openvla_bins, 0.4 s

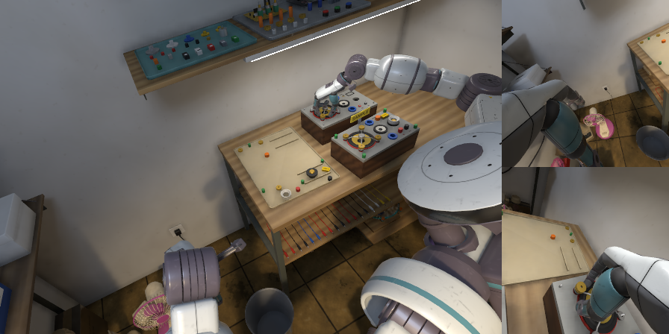R 352 -256 1346, 15 71 69, -93 -13 34, 17, tips 22 33 154, 23 86 155, 8 54 93. L -127 271 694, 15 71 69, 69 43 -59, 119, tips 21 14 152, 30 -130 154, 6 -130 154. Base. Camera 944, -16 -71 -69

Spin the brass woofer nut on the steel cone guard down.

110 146 113 128 128 128 33 128 128 128 128 127 128 128 128 128 128 128 128 128 128 128 255 128 128 128 128 128 128 128 128 128 128 128 128
